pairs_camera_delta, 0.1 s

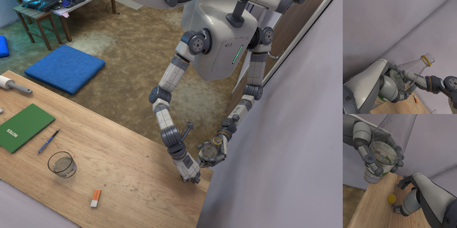R 60 241 753, -14 58 80, 76 58 -28, 52, tips 15 14 124, 24 80 125, 6 80 125, -10 40 67, -22 39 59. L 129 165 729, -93 18 -33, -34 -77 53, 32, tips 16 -11 125, 21 -61 124, 4 -54 125, -13 -59 121, -28 -71 109. Camera 792, 15 -58 -80

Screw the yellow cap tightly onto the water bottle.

R: position x=+0 y=+0 z=+0 grip=-1 thumb thumb_x=+0 thumb_y=+0 thumb_z=+0 index index_x=+0 index_y=+0 index_z=+0 middle middle_x=+0 middle_y=+0 middle_z=+0 ring ring_x=+0 ring_y=+0 ring_z=+0 little little_x=+0 little_y=+0 little_z=+1 | L: position x=+0 y=+0 z=+0 rotation rx=+0.0 ry=+0.0 rz=+0.0 grip=-15 thumb thumb_x=+1 thumb_y=-10 thumb_z=+0 index index_x=+0 index_y=+6 index_z=-2 middle middle_x=+1 middle_y=+5 middle_z=-3 ring ring_x=+0 ring_y=+1 ring_z=-1 little little_x=+0 little_y=+0 little_z=+0
